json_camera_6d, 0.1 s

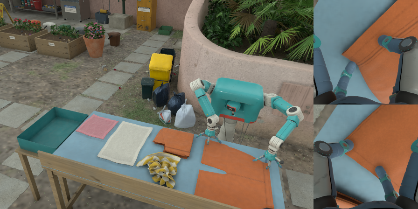R 415 292 1937, -5 83 55, -30 52 -80, 52, tips 0 -33 123, 95 0 110, 0 33 123, -96 0 108. L 796 435 1743, -5 84 55, -29 51 -81, 53, tips 0 33 123, 94 0 110, 0 -33 123, -92 0 112. Base. Camera 2095, 5 -84 -54
{"right": {"position": [0.415, 0.292, 1.937], "rotation": [0.954, 0.201, -0.221, -0.295, 0.517, -0.804], "gripper": 0.052, "thumb": [0.000, -0.033, 0.123], "index": [0.095, 0.000, 0.110], "middle": [0.000, 0.033, 0.123], "ring": [-0.096, 0.000, 0.108]}, "left": {"position": [0.796, 0.435, 1.743], "rotation": [0.956, 0.202, -0.215, -0.290, 0.509, -0.810], "gripper": 0.053, "thumb": [0.000, 0.033, 0.123], "index": [0.094, 0.000, 0.110], "middle": [0.000, -0.033, 0.123], "ring": [-0.092, 0.000, 0.112]}, "base": [0.000, 0.000, 0.000]}

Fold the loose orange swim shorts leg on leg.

{"right": {"position": [0.414, 0.298, 1.941], "rotation": [0.954, 0.201, -0.221, -0.295, 0.516, -0.804], "gripper": 0.053, "thumb": [0.000, -0.034, 0.123], "index": [0.097, 0.000, 0.108], "middle": [0.000, 0.033, 0.123], "ring": [-0.096, 0.000, 0.108]}, "left": {"position": [0.796, 0.441, 1.748], "rotation": [0.956, 0.202, -0.214, -0.290, 0.509, -0.810], "gripper": 0.053, "thumb": [0.000, 0.034, 0.123], "index": [0.096, 0.000, 0.108], "middle": [0.000, -0.033, 0.123], "ring": [-0.096, 0.000, 0.108]}, "base": [0.000, 0.000, 0.000]}
